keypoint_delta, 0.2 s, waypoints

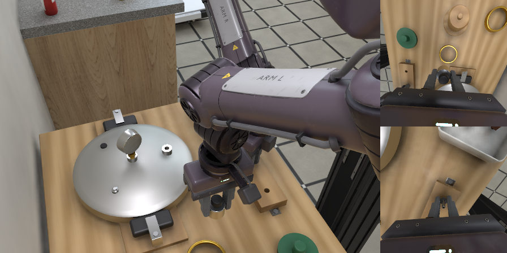R 158 739 626, 0 100 0, 65 0 76, 17. L 47 597 398, 0 100 0, -93 0 -37, 33. Base. Camera 779, 0 70 71, 100 0 0

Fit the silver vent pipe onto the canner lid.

R498484501511500513489500487 L500499500531501512470501488
